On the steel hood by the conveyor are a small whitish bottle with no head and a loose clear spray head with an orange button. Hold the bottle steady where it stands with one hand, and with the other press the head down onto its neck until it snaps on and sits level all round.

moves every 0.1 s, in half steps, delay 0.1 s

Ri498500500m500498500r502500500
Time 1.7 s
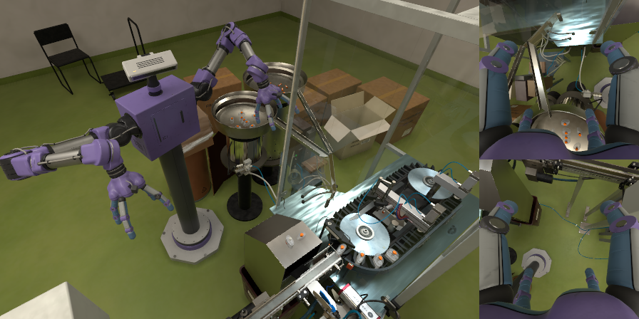C545 R407710391531590469405530494195t500390679i609500679m500609679r391500679 L546711541540590483474494404195t500610679i610500679m500390679r390500679

Ri491500502m500491502r509500502
Ri479500506m500479506r521500506
Ri479500505m500479505r521500505
Ri478500504m500478504r522500504
Ri478500502m500478502r522500502
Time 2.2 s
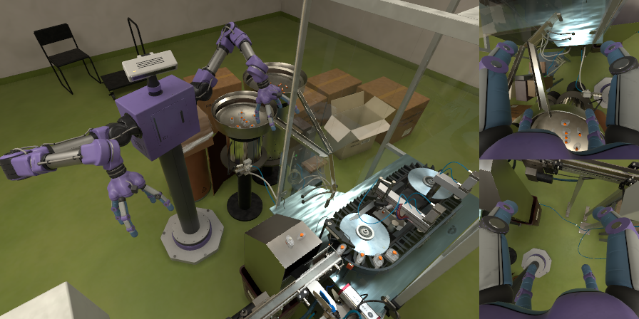C545 R407710391531590469405530494179t500390679i589500684m500589684r411500684 L546711541540590483474494404195t500610679i610500679m500390679r390500679

Ri478500501m500478501r522500501
Ri478500500m500478500r522500500
Ri479500498m500479498r521500498
Ri479500497m500479497r521500497
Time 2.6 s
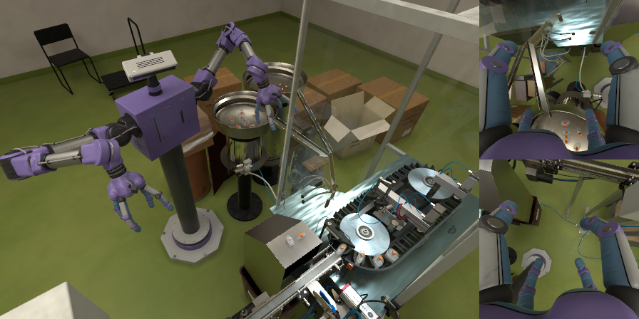C545 R407710391531590469405530494152t500390679i562500685m500562685r438500685 L546711541540590483474494404195t500610679i610500679m500390679r390500679

Ri480500496m500479496r521500496
Ri483500497m500480495r517500495
Ri484500497m500480494r511500496
Ri486500497m500481492
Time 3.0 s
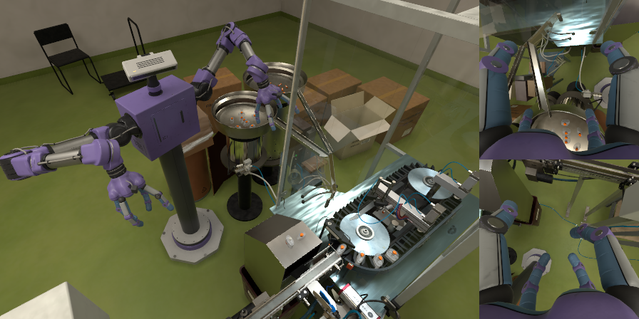C545 R407710391531590469405530494127t500390679i539500681m500537680r462500680 L546711541540590483474494404195t500610679i610500679m500390679r390500679

Rm500481491 Lt500498501i499500501m500501501r501500501
Rm500482490 Lt500475509i487499506m500513506r513499506
Rm500483489 Lt500436512i470497510m500530510r530498510
Rm500484488 Lt500403500i445496511m499555511r555497511
